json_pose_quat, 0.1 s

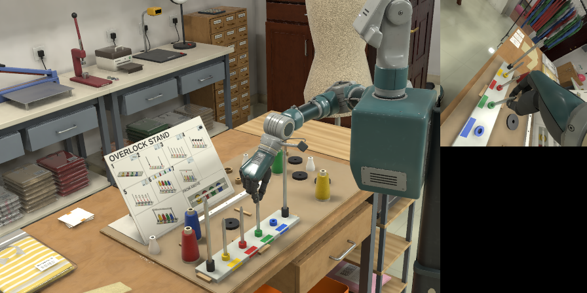R 411 -13 159, 8 1 -100, 26 96 3, 0, tips 16 35 124, 16 55 126, 6 45 63, -10 43 56, -22 42 51. Base. Camera -174 1250 941, 44 -80 -40, -89 -46 -6
{"arm": {"position": [0.411, -0.013, 0.159], "rotation": [0.039, 0.133, 0.990, 0.012], "gripper": 0.000, "thumb": [0.016, 0.035, 0.124], "index": [0.016, 0.055, 0.126], "middle": [0.006, 0.045, 0.063], "ring": [-0.010, 0.043, 0.056], "little": [-0.022, 0.042, 0.051]}, "base": [0.000, 0.000, 0.000]}

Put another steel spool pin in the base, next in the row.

{"arm": {"position": [0.411, -0.012, 0.158], "rotation": [0.039, 0.133, 0.990, 0.011], "thumb": [0.017, 0.050, 0.120], "index": [0.018, 0.040, 0.120], "ring": [-0.011, 0.042, 0.056]}}
